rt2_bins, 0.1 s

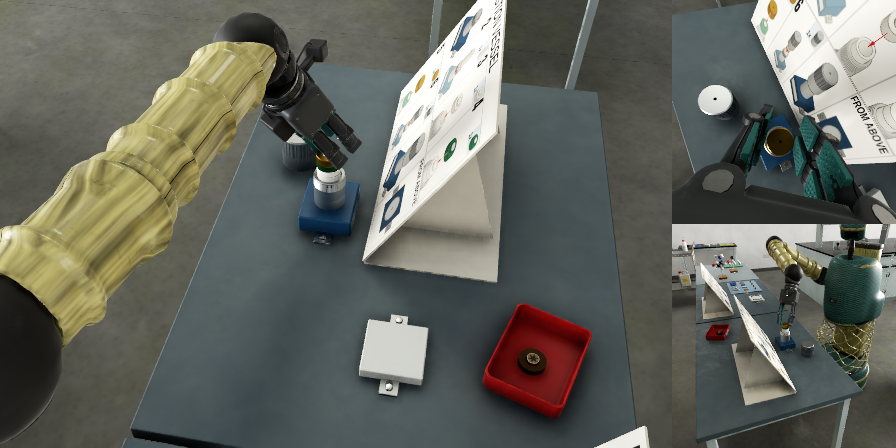R 858 194 138, 46 24 -85, 47 -88 0, 37. Base. Camera 692 -586 794, 15 68 -72, 98 -22 0

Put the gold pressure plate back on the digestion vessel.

0 128 128 128 128 128 128 137 128 128 128
